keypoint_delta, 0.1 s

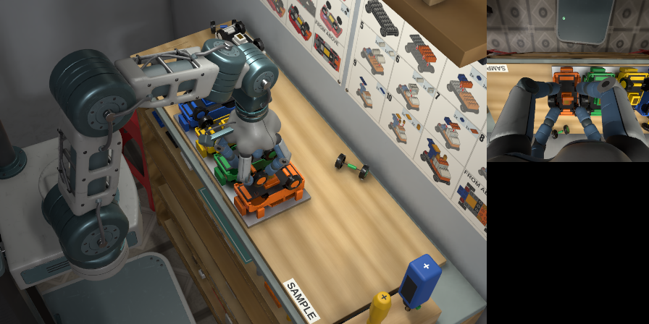R 21 976 785, 2 100 2, 27 -2 96, 49, tips 0 -33 157, 34 0 157, 0 35 157, -35 0 157. Base. Camera 1135, 0 78 63, 100 0 0

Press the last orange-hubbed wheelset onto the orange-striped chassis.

R501516497505500513497501485t500505498i495500498m500494498r506500498 B500500500
